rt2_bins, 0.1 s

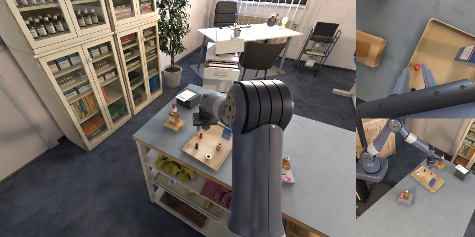R 631 79 74, 32 4 -95, 13 -99 0, 30. Base. Camera 25 159 666, 75 5 -66, 7 -100 0

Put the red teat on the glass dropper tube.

0 128 128 125 128 128 128 186 128 128 128
